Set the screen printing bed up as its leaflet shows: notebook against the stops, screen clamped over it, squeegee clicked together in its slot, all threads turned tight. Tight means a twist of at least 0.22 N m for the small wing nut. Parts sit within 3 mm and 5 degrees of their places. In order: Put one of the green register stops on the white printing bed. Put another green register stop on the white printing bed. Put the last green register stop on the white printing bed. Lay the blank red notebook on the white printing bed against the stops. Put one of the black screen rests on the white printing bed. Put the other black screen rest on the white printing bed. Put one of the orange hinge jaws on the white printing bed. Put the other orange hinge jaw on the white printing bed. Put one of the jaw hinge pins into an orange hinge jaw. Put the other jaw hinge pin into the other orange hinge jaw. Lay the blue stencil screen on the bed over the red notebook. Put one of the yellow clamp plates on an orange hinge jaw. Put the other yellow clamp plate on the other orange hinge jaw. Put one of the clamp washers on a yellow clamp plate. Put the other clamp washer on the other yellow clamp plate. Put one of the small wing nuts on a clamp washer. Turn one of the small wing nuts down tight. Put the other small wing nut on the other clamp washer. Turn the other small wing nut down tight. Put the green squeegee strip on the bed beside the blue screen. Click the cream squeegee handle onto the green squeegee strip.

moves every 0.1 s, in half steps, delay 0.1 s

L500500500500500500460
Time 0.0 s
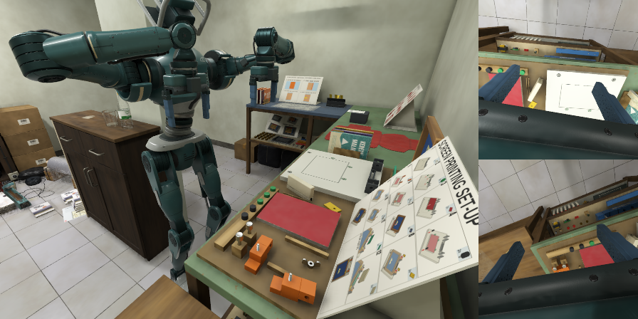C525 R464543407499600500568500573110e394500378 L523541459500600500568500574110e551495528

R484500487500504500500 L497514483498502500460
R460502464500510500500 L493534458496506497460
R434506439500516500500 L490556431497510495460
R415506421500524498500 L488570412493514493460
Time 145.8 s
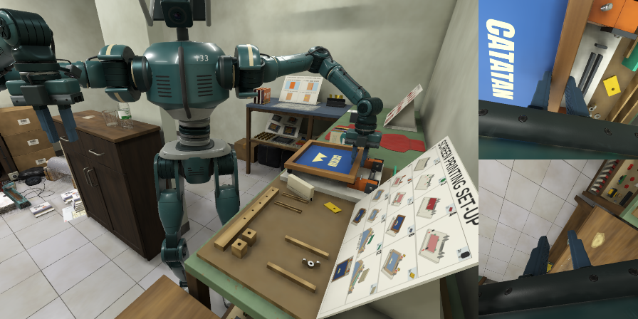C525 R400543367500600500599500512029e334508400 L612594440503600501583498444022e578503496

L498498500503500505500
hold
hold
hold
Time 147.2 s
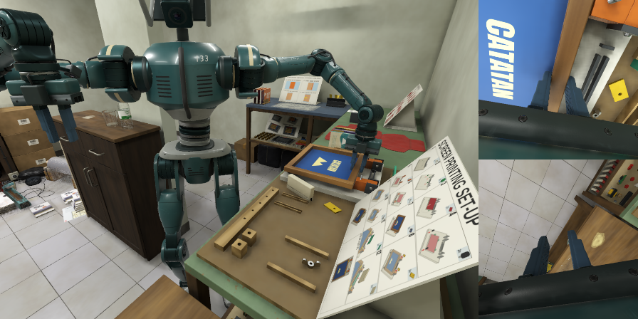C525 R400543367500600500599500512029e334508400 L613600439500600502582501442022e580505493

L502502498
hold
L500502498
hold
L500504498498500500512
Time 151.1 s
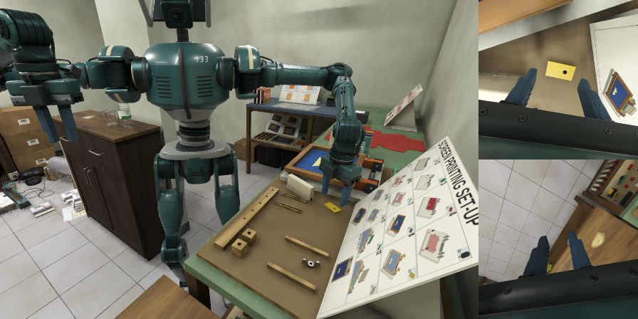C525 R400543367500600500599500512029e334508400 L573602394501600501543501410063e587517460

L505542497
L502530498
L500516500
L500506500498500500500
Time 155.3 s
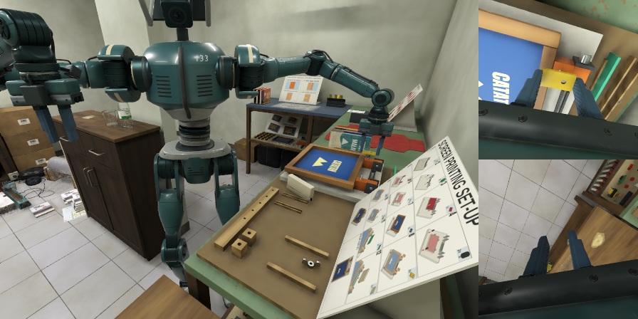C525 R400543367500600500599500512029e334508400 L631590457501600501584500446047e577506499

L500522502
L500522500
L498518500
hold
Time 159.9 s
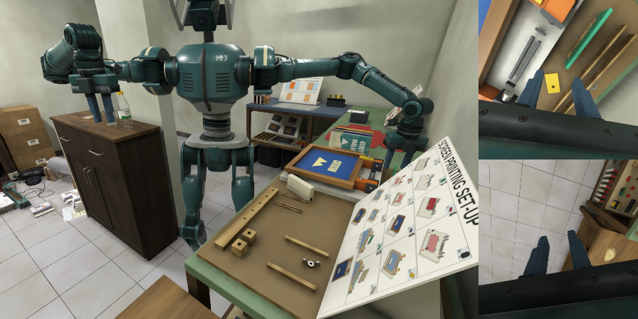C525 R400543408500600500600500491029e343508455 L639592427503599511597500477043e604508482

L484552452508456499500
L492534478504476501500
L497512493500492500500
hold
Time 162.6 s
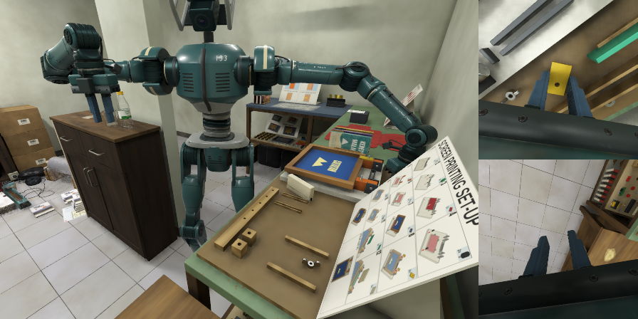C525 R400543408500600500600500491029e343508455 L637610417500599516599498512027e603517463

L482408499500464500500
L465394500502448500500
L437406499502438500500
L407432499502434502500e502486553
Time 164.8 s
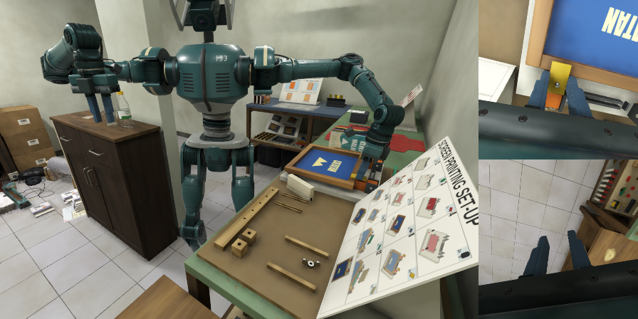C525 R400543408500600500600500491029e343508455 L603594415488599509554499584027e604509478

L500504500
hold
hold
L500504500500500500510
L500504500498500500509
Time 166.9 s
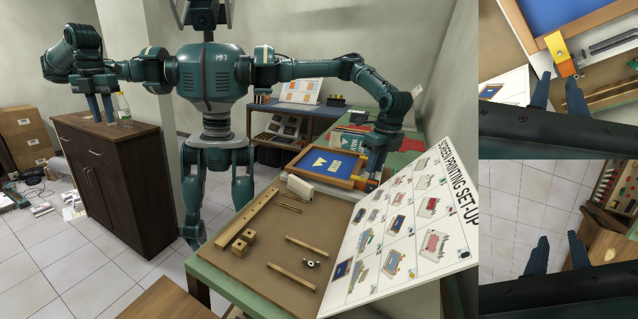C525 R400543408500600500600500491029e342508455 L610585406500600505595499530024e604510475

L566570449494530499500
L538576470494522497500
L516558489496514497500
L505528497
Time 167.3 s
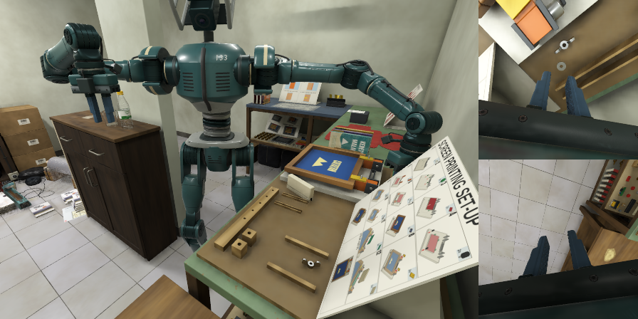C525 R400543408500600500600500491029e342508455 L624598395501600501600499508024e603515461

hold
hold
hold
L503524505
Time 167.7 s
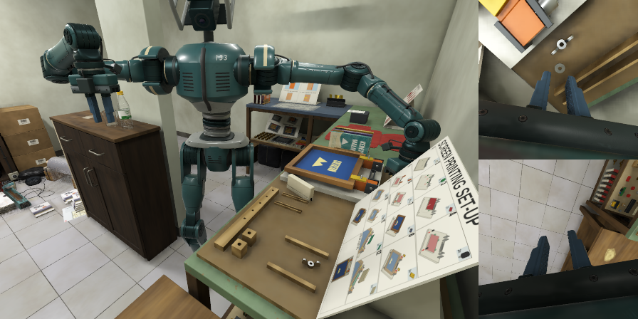C525 R400543408500600500600500491029e342508455 L624602395501600501600499505024e602516459

L503544507
L503546507
L502532502
L500518500
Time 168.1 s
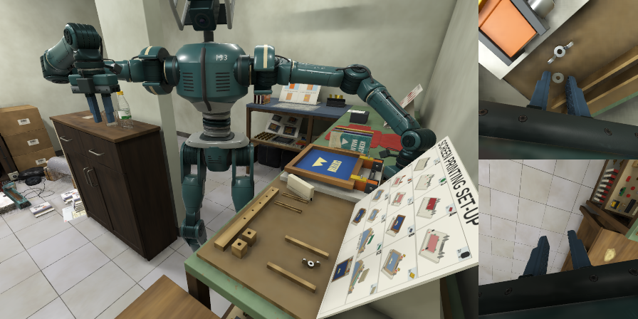C525 R400543408500600500600500491029e342508455 L625610396501600501600499505024e602518458

hold
L498506500500500500476
hold
hold
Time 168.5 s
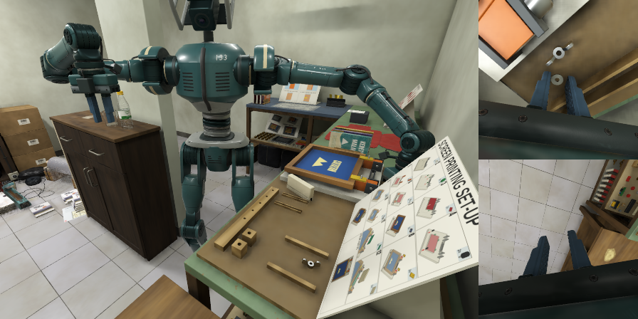C525 R400543408500600500600500491029e342507455 L625610396501600500600499505019e602519457

hold
hold
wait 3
L502480509
L504454525
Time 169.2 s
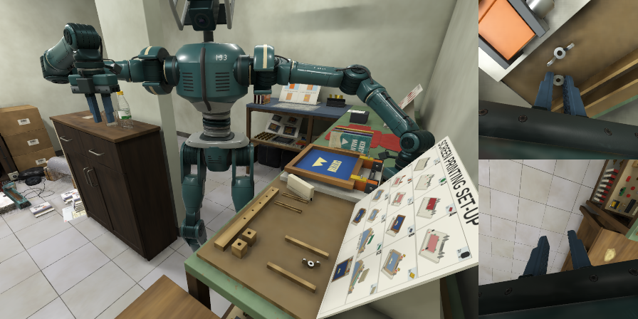C525 R400543408500600500600500491029e342508455 L625610396501600501600499505016e602519457

L509440563500496500500
L513442598500494500500e516454603
L517448617500492502500e507456615
L517454619502492502500
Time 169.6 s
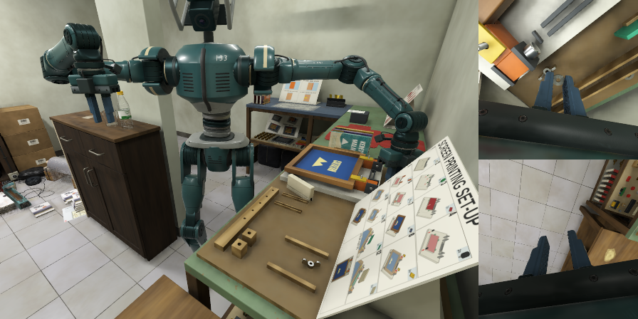C525 R400543408500600500600500491029e343508455 L627598411502600500600498508016e604511472

L516456623502492502500
L517456621502494500500
L517456621500494500500
L517462617500492500500
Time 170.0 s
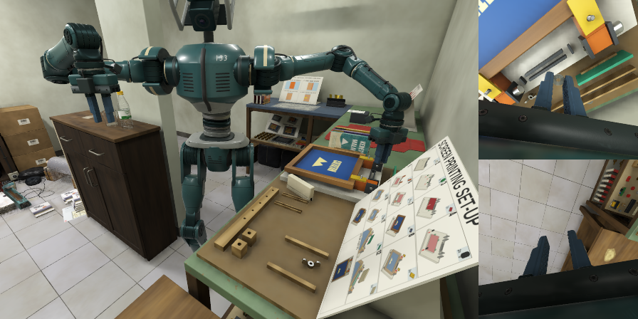C525 R400543408500600500600500491029e343508455 L630588437502600501599498513016e602502495

L513488594e472484566
L509514565502496502500
L506518534
hold
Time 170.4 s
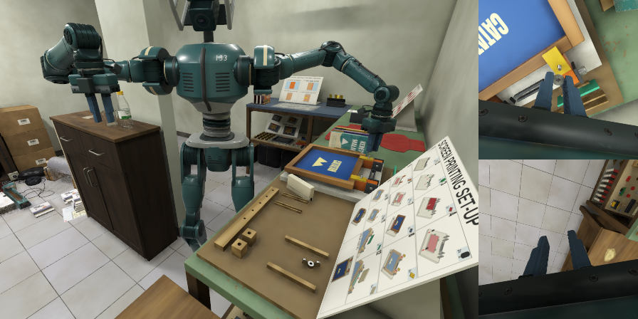C525 R400543409500600500600500491029e342508455 L632586454501600501599499517016e595497510

hold
hold
L497514504
L495524507
L497522504
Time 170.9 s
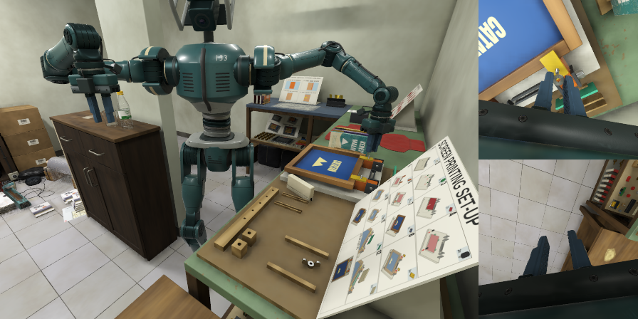C525 R400543408500600500600500491029e342508455 L633587456501600501598499517016e595497510

L500512498
L501508496
L501508496
L500506498
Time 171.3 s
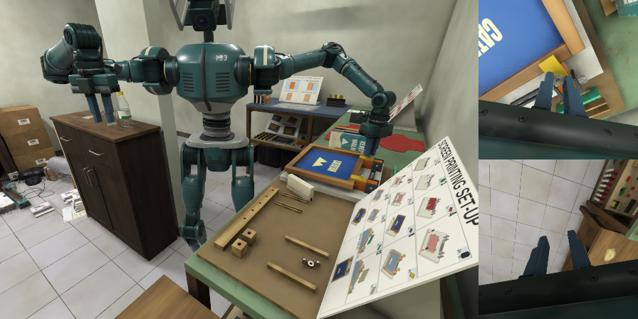C525 R400543408500600500600500491029e342508455 L632591456501600501598499517016e596498509

L500504500
hold
L500502500
hold
hold
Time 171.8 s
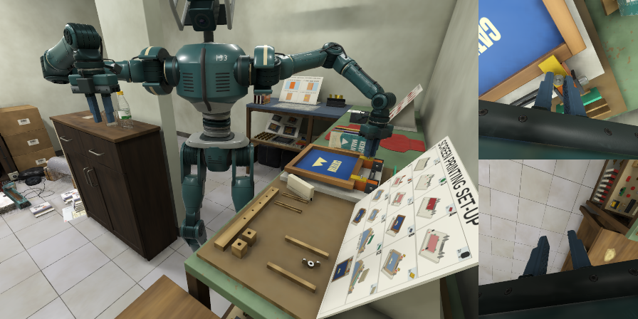C525 R400543408500600500600500491029e342508455 L632592456501600501598499517016e596499509

L500508500
L500516500
L500514500
hold
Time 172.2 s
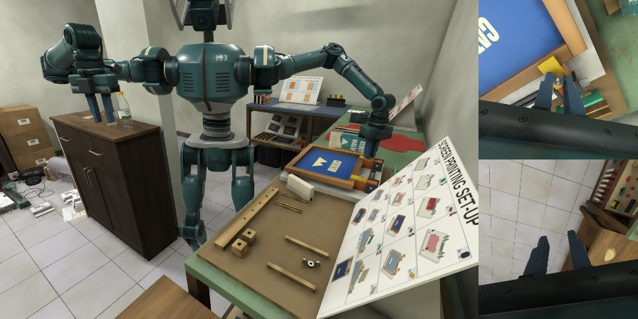C525 R400543408500600500600500491029e342508455 L632594456501600501598499517016e597499508

hold
L500502500500500500510
hold
hold
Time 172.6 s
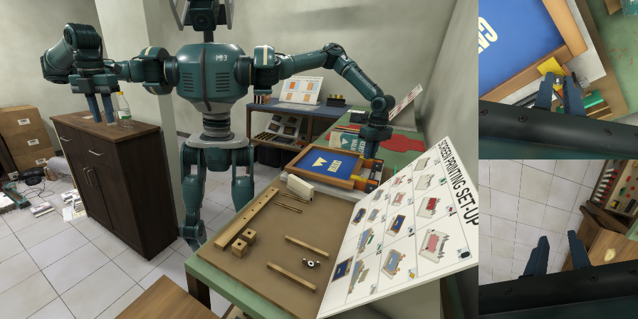C525 R400543408500600500600500491029e342508455 L632594456501600501598499517018e597499508

hold
L503490496500498500500
L508470487500492500500
L526468460498480500505
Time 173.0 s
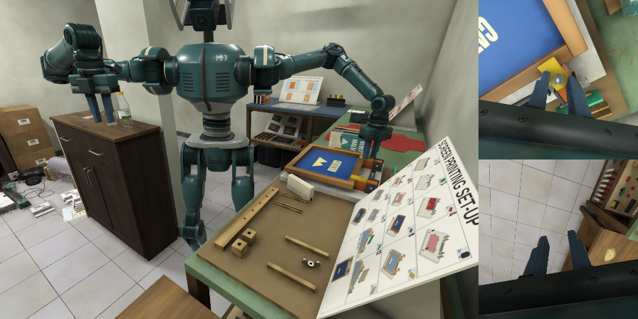C525 R400543408500600500600500491029e342508455 L633594456501600501598499518026e597499508

L551486422494462497500
L566508396492448497500
L571520391492442497500
L571522391493442495500
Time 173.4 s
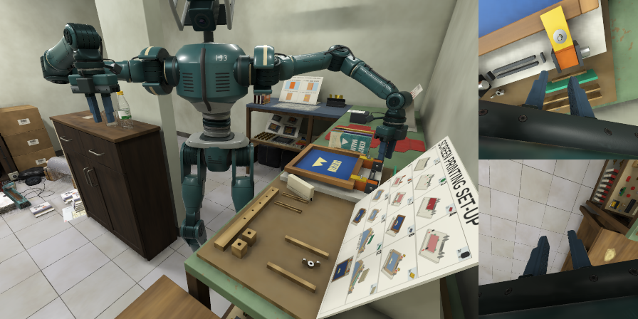C525 R400543408500600500600500491029e342508455 L642591441503600498590498543031e601502497

L571524391493442495500
L562530406495450495500
L549544430497462495500
L532540459497476495500
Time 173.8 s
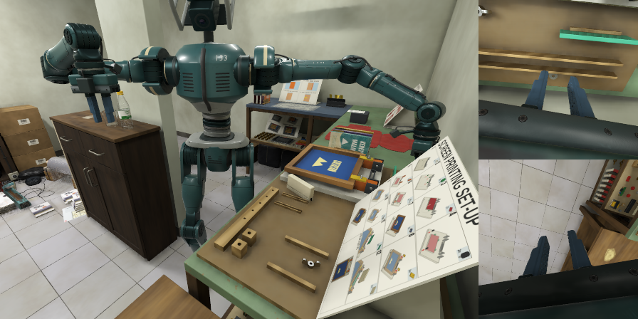C525 R400543408500600500600500491029e342508455 L655595422507600495569499573031e604512471

L515520484
hold
hold
hold
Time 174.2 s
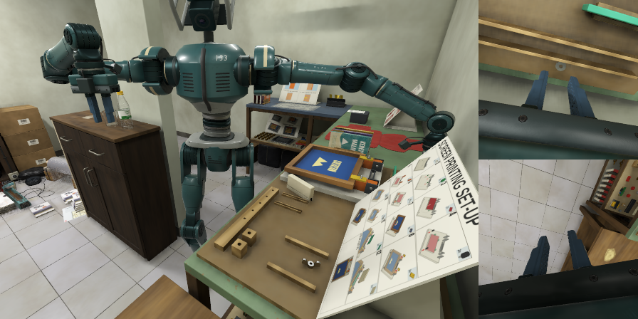C525 R400543408500600500600500491029e342508455 L661601414509599495557499582031e603517461

L502524500
L504544503
L504546503
L504534503
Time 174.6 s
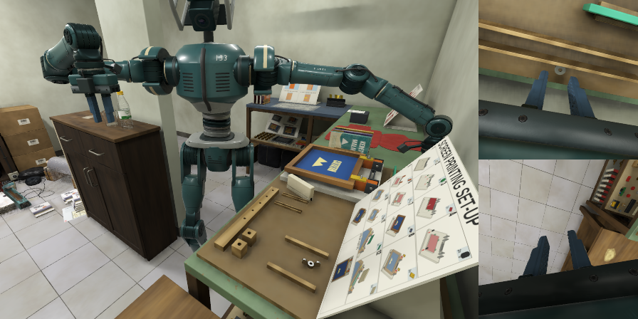C525 R400543408500600500600500491029e342508455 L661606414510599495558499582031e602519459

L502518500
hold
L500508500502500500500
L500508500502500500469
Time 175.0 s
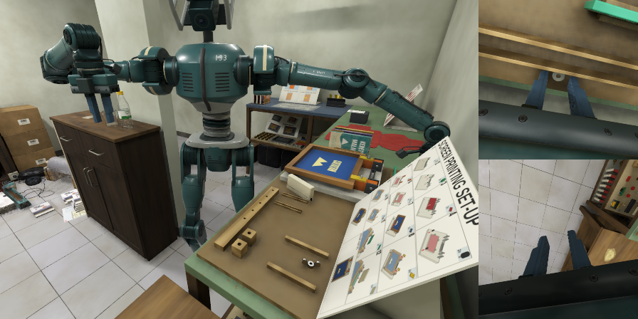C525 R400543408500600500600500491029e342508455 L661610415510599495557498582030e601522456

hold
hold
hold
hold
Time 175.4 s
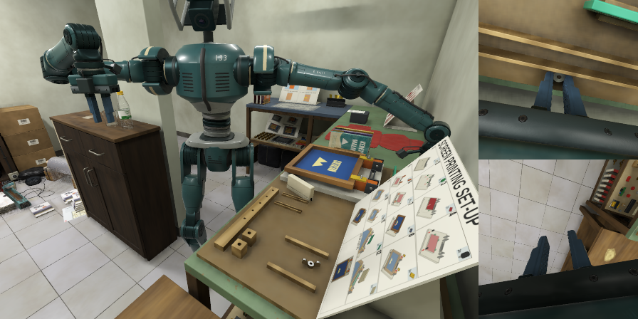C525 R400543409500600500600500491029e342508455 L662610415510599495557498582016e601522456

hold
L498482498
L494452497
L486416499
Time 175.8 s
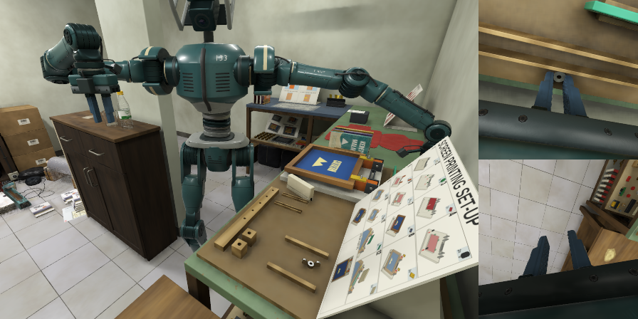C525 R400543408500600500600500491029e342508455 L661607414510599496558498582016e601521457

L467398502
L443400502
L418420501e507476585
L400446502e501488571
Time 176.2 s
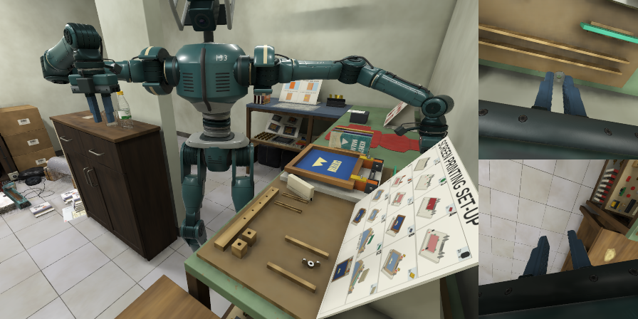C525 R400543408500600500600500491029e343508455 L652587414511599495557498582016e604512473

L387470504
L379488504
L377500504
L377506504
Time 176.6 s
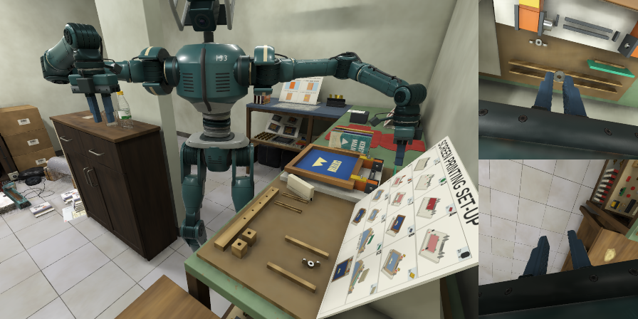C525 R400543408500600500600500491029e343508455 L629581414511599495557498582016e604509487

L381510505
L408526504
L442538504
L473530503502502502500
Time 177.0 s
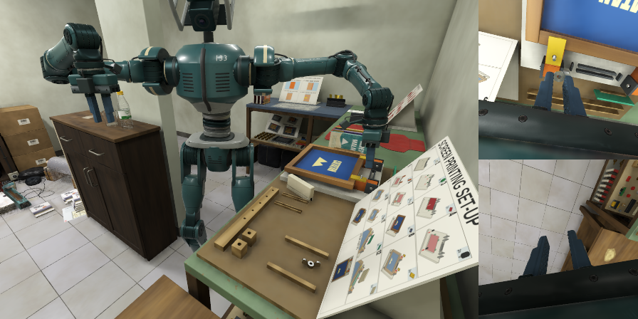C525 R400543408500600500600500491029e343508455 L607585415511599495557498582016e603507489

L492512501
hold
hold
L499512496
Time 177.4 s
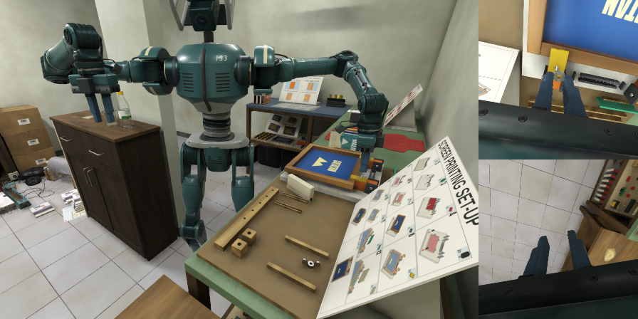C525 R400543408500600500600500491029e343508455 L605588415510599495558498582016e604507488

L497520493
L499518494
L503512496498500500500
L505510497
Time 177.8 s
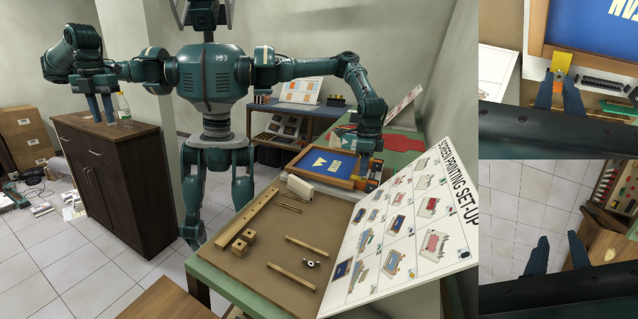C525 R400543408500600500600500491029e343508455 L605591414510599495558498581016e604507485

L504508499
L502506498
L500504500
hold
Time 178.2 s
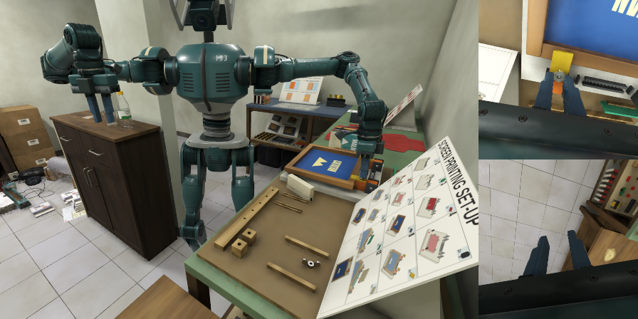C525 R400543408500600500600500491029e342508455 L605592413510599495558498581016e604508485

hold
hold
L500510500
L500518500
L500514500
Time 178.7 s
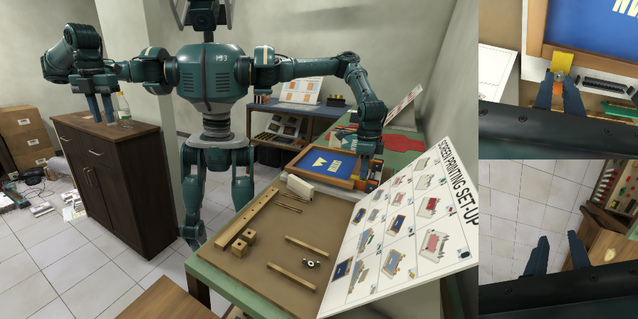C525 R400543408500600500600500491029e343508455 L605593413510599495558498581016e604508484

hold
hold
L500504502500500500510
hold
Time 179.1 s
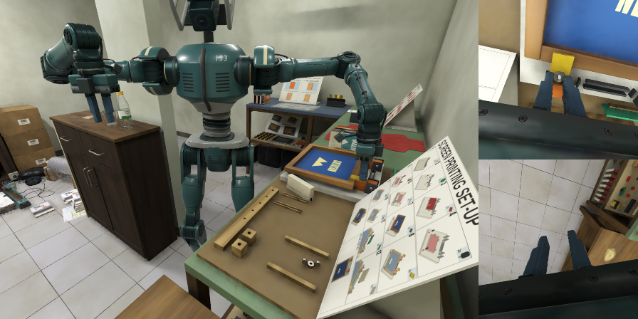C525 R400543408500600500600500491029e343508455 L605595413510599494558499581016e604508484

hold
hold
L500490502502504500500
L497466504502510502500e499506518
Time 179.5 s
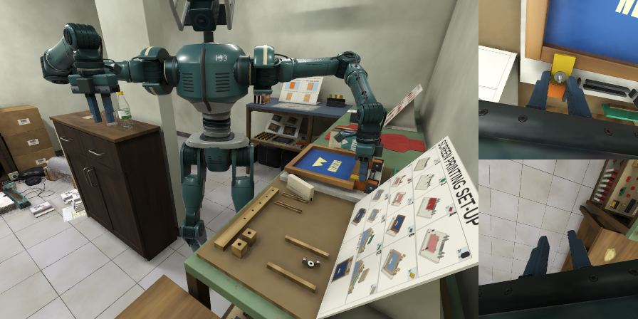C525 R400543408500600500600500491029e342508455 L605595414510599494558498581026e604508484

L496436501502526502493e497500530
L496408501502550502500e495494530
L507404495504566503500e497496518
L528414483504574503500e500502500
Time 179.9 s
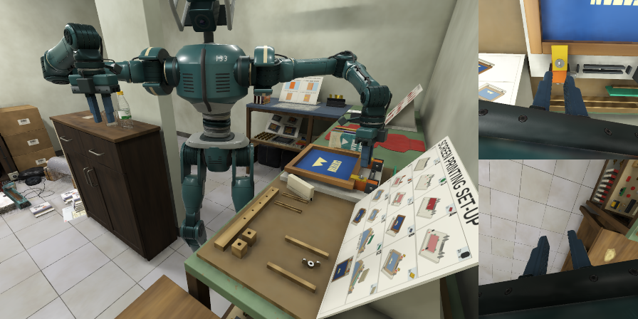C525 R400543408500600500600500491029e343508455 L605579414507600494578498563019e603507489

L550448472506574501500e504508476
L565488465506574501500
L563526465506574501500
L547560474504572499500
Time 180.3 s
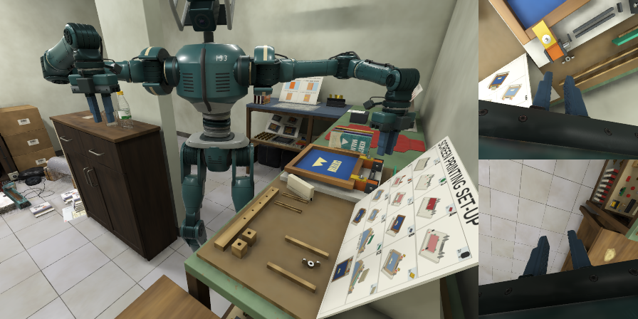C525 R400543408500600500600500491029e343508455 L616571408502600496599499514019e604509485

L531584485505572497500
L520596493505572497500
L513598496503566496500
L506588499502552498500
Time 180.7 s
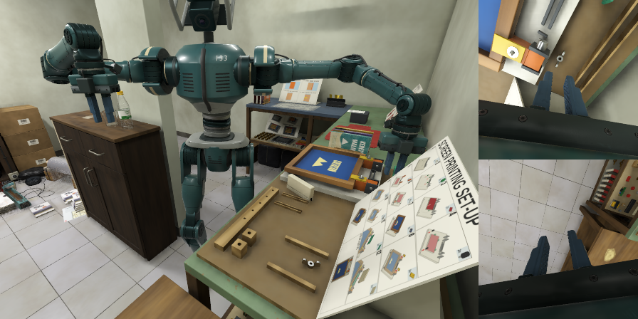C525 R400543408500600500600500491029e342508455 L622589405501600500592499461019e604511475

L502564500502534498500
L500528500
hold
L500500500
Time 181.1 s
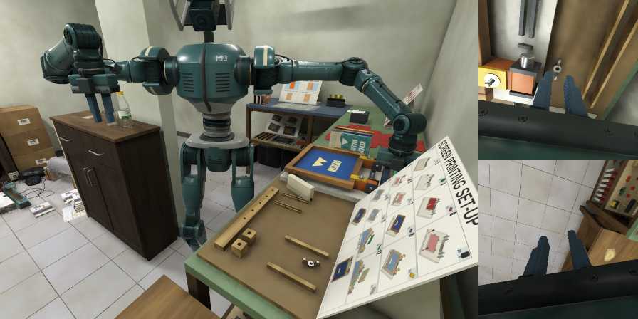C525 R400543408500600500600500491029e342508455 L622600405501600501582500443019e604513470

L500500500
L500510502
L499524504
L499536504
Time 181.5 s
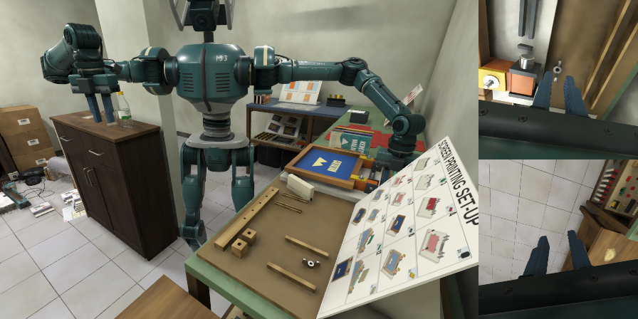C525 R400543408500600500600500491029e343508455 L622601405502600501583499444019e604513470

L502538502
L502532502
L500526502
L500516500
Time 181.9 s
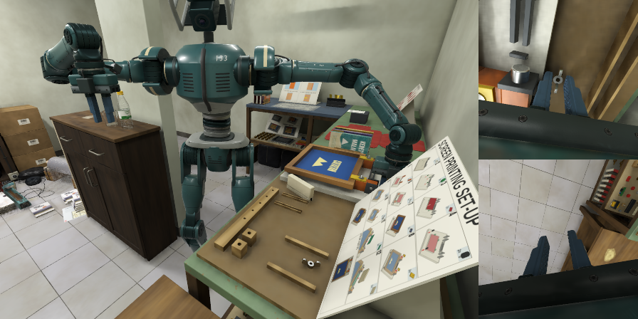C525 R400543408500600500600500491029e343508455 L622609406502600501583499444019e604514467

hold
hold
L500500500500500500481
hold
hold
